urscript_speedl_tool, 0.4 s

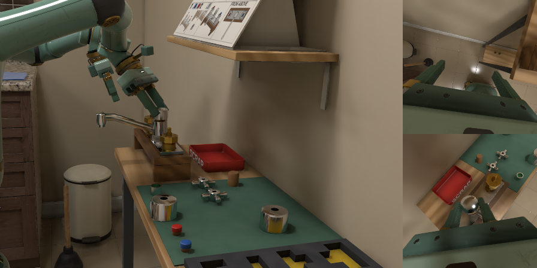R -100 246 1160, 61 75 -27, -39 -1 -92, 39. L -279 266 1476, 33 94 10, 30 0 -96, 110. Base. Camera 385, 1 25 97, 100 -4 0

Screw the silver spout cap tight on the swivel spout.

speedl(in_tool([-0.003, -0.004, -0.003, -0.96, -0.01, 1.07]), a=5) # right
rq_move(136) # right
speedl(in_tool([0.000, 0.000, 0.000, 0.00, 0.00, 0.00]), a=5) # left
rq_move(0) # left
set_base([0.000, 0.000, 0.000])
